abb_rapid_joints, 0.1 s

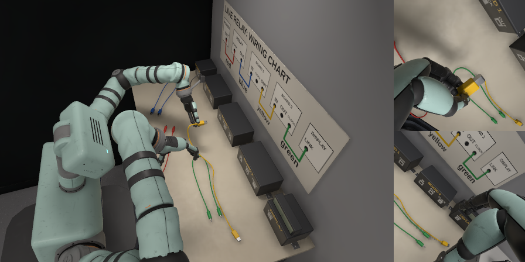R joints 148 58 -70 114 -120 123 -133, 403 -40 338, 0 0 -100, 100 0 0, 81, tips 13 -10 103, 18 89 104, 3 90 105. L joints 75 82 -34 103 148 -97 169, 539 208 191, 13 -94 -32, 1 -32 95, 7, tips 14 -41 101, 16 -62 106, 3 -57 106. Torso joints 122. Base. Camera 348 -433 926, 18 62 -76, 96 -29 -1
T_ROB_R: MoveAbsJ [147.6,57.8,-69.7,113.9,-119.7,123.4,-132.9], vmax, fine, tool0;
T_ROB_R: g_MoveTo 80.6;
T_ROB_R: Set_thumb [12.6,-10.3,103.3];
T_ROB_R: Set_index [17.8,89.0,104.3];
T_ROB_R: Set_middle [3.4,89.6,105.3];
T_ROB_L: MoveAbsJ [74.9,82.1,-34.1,103.2,147.5,-97.3,168.8], vmax, fine, tool0;
T_ROB_L: g_MoveTo 6.5;
T_ROB_L: Set_thumb [14.0,-40.7,101.0];
T_ROB_L: Set_index [16.4,-62.4,105.8];
T_ROB_L: Set_middle [3.2,-57.3,106.3];
Set_torso [122.2];
Set_base [0.0,0.0,0.0];

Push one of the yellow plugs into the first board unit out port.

T_ROB_R: MoveAbsJ [147.6,57.8,-69.8,113.8,-119.7,123.4,-132.9], vmax, fine, tool0;
T_ROB_L: MoveAbsJ [73.7,82.0,-33.8,103.3,146.5,-96.1,167.9], vmax, fine, tool0;
T_ROB_L: g_MoveTo 0.0;
T_ROB_L: Set_thumb [14.6,-48.4,97.3];
T_ROB_L: Set_index [16.5,-55.5,104.8];
T_ROB_L: Set_middle [3.4,-54.6,105.3];
Set_base [0.0,-0.1,0.0];
